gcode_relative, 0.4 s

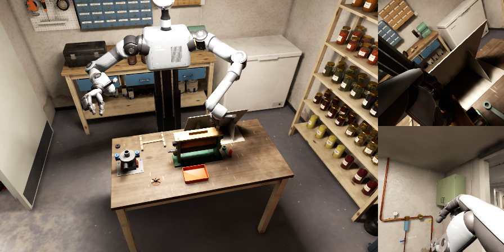R 593 -421 557, 81 14 -57, 51 -63 58, 19, tips 16 22 123, 26 70 125, 6 44 75, -13 40 67. L 474 230 250, 0 0 -100, 99 -11 0, 37, tips 18 -21 124, 26 -74 125, 6 -74 124, -13 -42 58. Base. Camera 1579 -202 1288, -73 17 -66, 22 98 1

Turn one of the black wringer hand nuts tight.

T1 G91 G1 X0.0 Y0.0 Z0.0 A0.0 B0.0 C0.0 S18.7
T2 G91 G1 X0.8 Y-0.6 Z-0.1 A0.0 B0.1 C42.6 S39.9
T2 M100 (index) 0.4 1.7 0.1
T2 M100 (ring) 0.2 1.6 4.3
